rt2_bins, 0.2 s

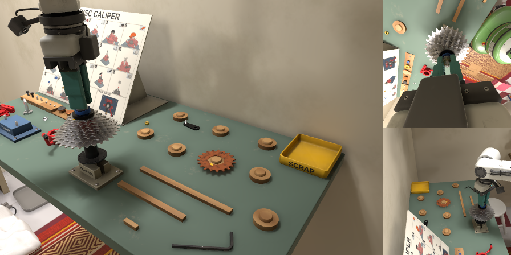R 581 205 170, 0 0 -100, -73 -68 0, 16. Base. Camera 363 -317 395, 60 63 -48, 71 -70 -2

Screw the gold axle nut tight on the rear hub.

0 128 128 128 128 128 40 255 128 128 128
